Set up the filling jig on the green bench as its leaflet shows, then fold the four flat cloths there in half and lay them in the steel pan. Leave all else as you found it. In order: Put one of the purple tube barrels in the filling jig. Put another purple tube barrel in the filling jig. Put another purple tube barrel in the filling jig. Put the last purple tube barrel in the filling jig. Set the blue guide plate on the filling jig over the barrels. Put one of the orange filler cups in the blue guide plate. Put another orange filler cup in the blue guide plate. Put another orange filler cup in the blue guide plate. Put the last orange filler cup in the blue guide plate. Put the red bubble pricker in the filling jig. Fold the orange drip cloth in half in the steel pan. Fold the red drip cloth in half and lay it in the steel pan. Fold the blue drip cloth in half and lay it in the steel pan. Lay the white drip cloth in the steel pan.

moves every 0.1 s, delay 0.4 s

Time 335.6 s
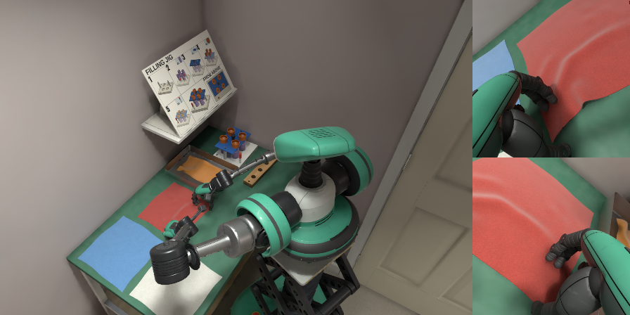C545 R466819493500600491413504549055t515511624i523582625m506580625r490540566l479539560e563760525 L444818450509599506582496442054t515488624i524418625m506421625r490460566l479461560e457717365

R490495506501500501500 L488494508501500500500m500496500
R488498508 L485498510502501501500
R487500508501501501500 L484500511502501501500
R486500509501501501500 L484500512502500501500
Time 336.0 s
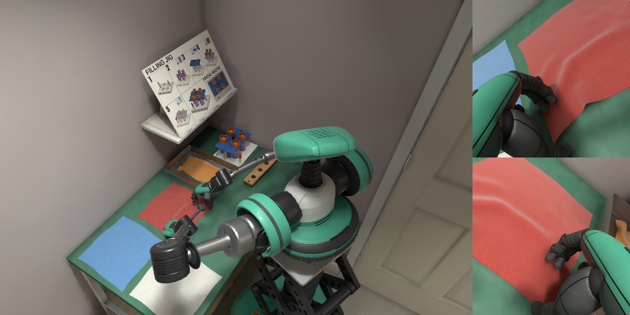C545 R465817493501600491413505549054t515511624i523582625m506579625r490540566l479539560e562759525 L443816450510599506582495442053t515488624i524418625m506422626r490460566l479461560e458715366

R486500509501500501500 L484500512503500501500
R487500508501500502500 L484500511
R487500509501501502500 L483500512502500501500
R486500509501501502500 L484501512502500501500
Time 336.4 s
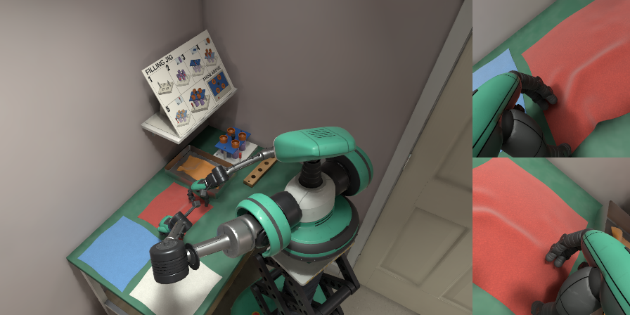C545 R460815496500600492413504549056t515511624i523582625m506582625r490540566l479539560e560757523 L437815454509599508581497442055t515488624i524418625m506418626r490460566l479461560e457718366

R486500509502500501500 L484500512503501501500
R487501508502500501500 L484501512503501502500
R488502508 L484502511
R491505506501501501500 L488504508501500501500
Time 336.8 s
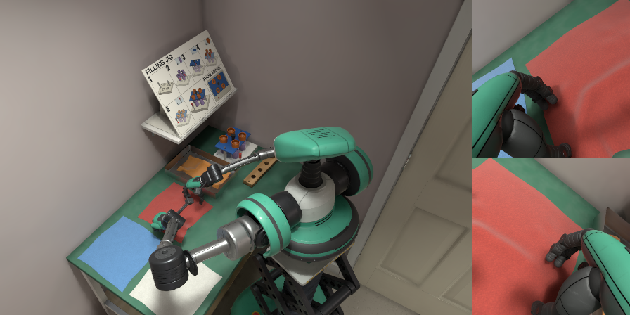C545 R454815500498600493413502550056t515511624i523582625m506582625r490540566l479539560e556757520 L430815459508599511581499441055t515488624i524418625m506418626r490460566l479461560e456726365

R495508504 L494507506
R498508501500500501500 L498508503501500501500
R500507500 L500507501
R501504500 L501505500
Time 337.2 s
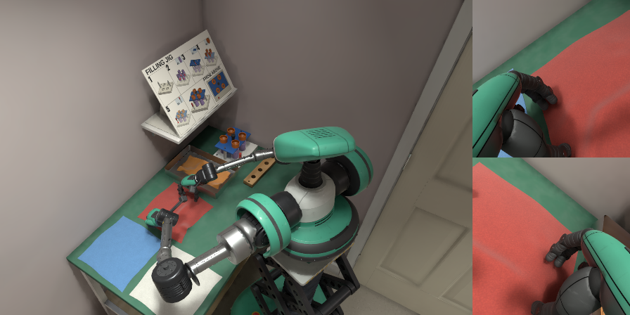C545 R448816504497600495414500550056t515511624i523582625m506582625r490540566l479539560e553757517 L422816464507599514580503441055t515488624i524418625m506418626r490460566l479461560e457742364

R501503500
hold
hold
R499503501t500503500i500497500m500497500 L499504500t500496500i500503500m500504499
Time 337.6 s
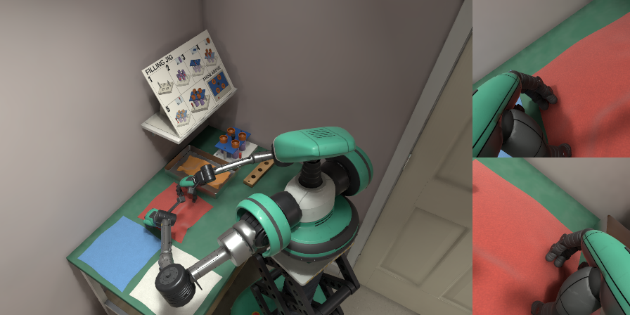C545 R447819504496600496414498550056t515511624i523582625m506582625r490540566l479539560e552758515 L420818466506599515580504441055t515489624i524418625m506418626r490460566l479461560e458749364

R498504502t500509500i500491500m500491500 L498504501t500490500i500509500m500509499
R497504502t500512500i500488500m500488500 L498504502t500487500i500512500m500512500
R497504502t500501500i500488500m500488500e498497499 L497504502t500499500i500512500m500511500
R497504503i500489500m500488500 L495504503i500512500m500511500
R496504504i500489500m500488500 L495504503t500499500m500509500
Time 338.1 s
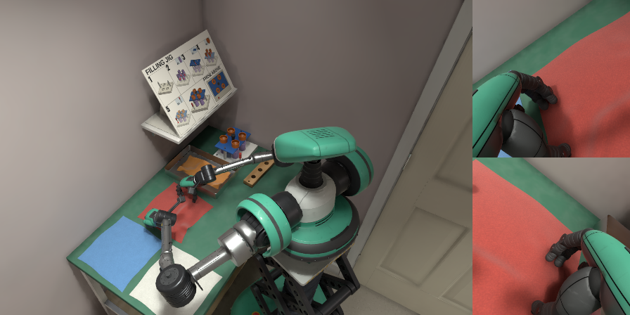C545 R447819504496600496414498550055t515512624i523582625m506582625r490540566l479539560e552758515 L420818466506599515580504441055t515489624i524418625m506418625r490460566l479461560e458749364

R497504503i500496500m500488500 L496504502t501484499i499503499m500503499r500500499l500500499
R498504502i500496500m500502500 L497504502t502469496i499506497m500507496r500500497l501500497
R499504502t501514499i500495499m499495498r500500499l500500499 L497504502t503460492i498510496m499510495
R498504502t501525496i499489497m499490496r500500497l500500497 L496504502t502465492i499510497m499510496r500500497l501499497
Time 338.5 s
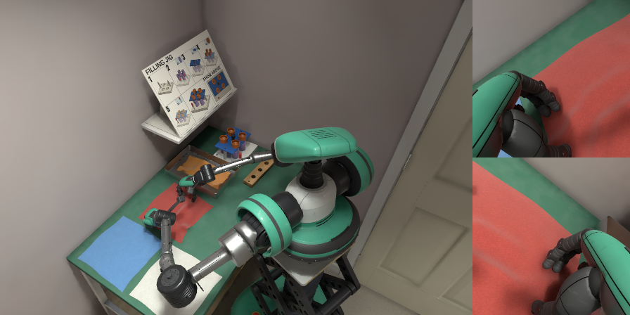C545 R446819505496600496414498550043t515511624i523567625m506571625r490540566l479539560e551757514 L420818466506599515580504441043t515491624i524433625m506432625r490460566l479461560e458751365

R497504503t502534492i498487494m499485494l501500497 L496502503t501480494i499510498m499509498r500500497l501499497
Rt502533492i498488496m500488496r500500497 Lt498515505i502493503m501494504r500500503l500500503
Rt502520493i498491497m500491497r500500497l501501498 Lt498510504i501494502m501494504
Rt502514496i499491498m500493499l501501498 Lt499497500i500501500m501500501r500499502l500500502
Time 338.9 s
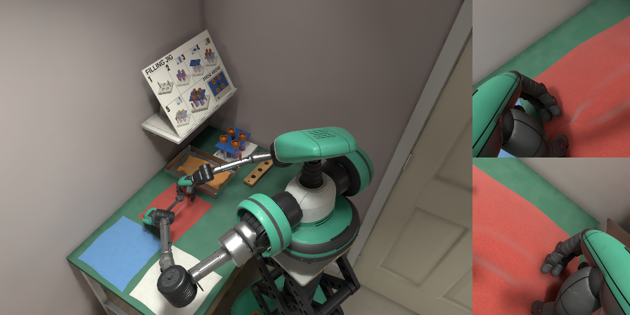C545 R444819506495600496414498550036t515512624i523560625m506566625r490540566l479539559e550757513 L419819467506599514580503441013t516469622i523442623m506441622r490460563l479461557e458753366

Rt502515495i498490497m499492498r500500497l500500498 Lt501481493i498511496m500508497r500500497l500500498
R500500500t502517494i498488497m499492498r500500497l500500498 L500500500t502477491i498513496m499510496r500500497
Rt502519493i497487496m499491497l500500498 Lm499509497r500500497l501500497
Rt503520492i497486495m500491496r500501498l500501498 Li499509497m499508497r500500497
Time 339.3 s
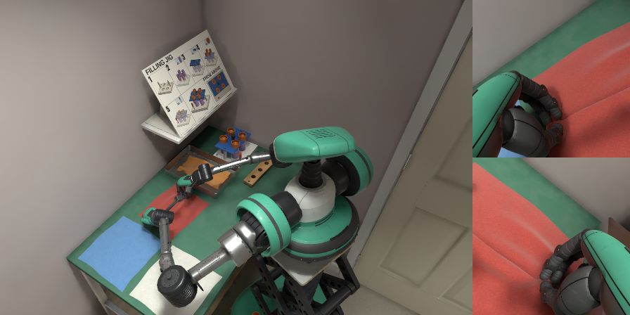C545 R444820506496600496414499551000t516537621i522550622m506552621r490540562l479539556e550757512 L417819468506599515580504441008t516465622i523441624m506443623r490460565l479461558e458754366

Rt503521491i495486494m500490496r500501498l500501498 Lt502484493i498510496m500509496l501499498
Rt503522491m499489496 Lt502483493i498511496m500509496r500500497l500500498
Rt503520493i496488495m498491497r499501499l500501499 Lt500491496i498508497m500507497l500500498
Rt502516495i496491496m501494498l500501499 Lt500494499i499508498m500503500r500499497l500500498
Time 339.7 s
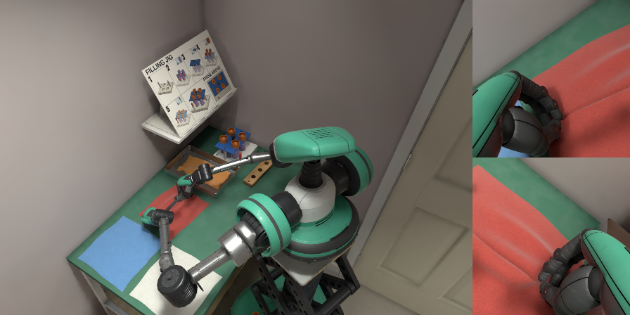C545 R443819506496600496414498551000t515536622i523548624m505548622r490540559l479540553e550757512 L417819468506599515580504441000t516456620i523446623m506447622r490460562l479461556e458754366

Rt502511497i497493497m500496499r499501499 Lt499499501i499506499m500501501l500499498
Rt501508498i498495498m499497499r500501499 Lt499502502i499505499m500499501
Rt501505499i498497499m500498500r500502499 Lt499504502i499505499m500499501r499499499l500499499
Rt501503500i498497499m501499500r500501500 Lt499505502i499504499m500499502r499498500l500499500
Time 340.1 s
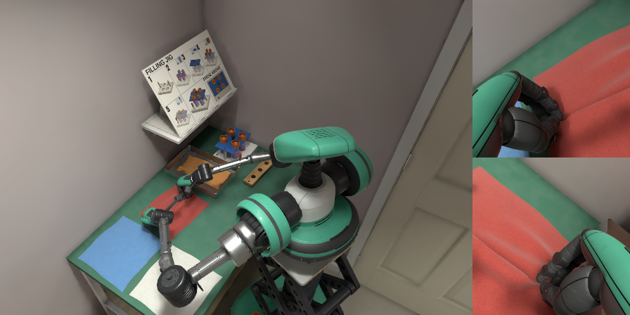C545 R443819506496600496414498551000t515536622i524546624m505545623r490541557l478541551e550757512 L417819468506599515580504441000t517451619i523447624m506451621r491460559l479460553e458754366

Rt500502500i499498499r500500502l501499502 Lt499506502i499503499m500498502r499499501l500499501
Rt500501500m500500501r500499503l501499503 Lt499505502r500500502l500500502
Rt500500501r500499504l501499503 Lt499505502r500501503l500501503
Ri500499500r500499504l500499503 Lt499505502i500501500m500497502r500501504l501501503
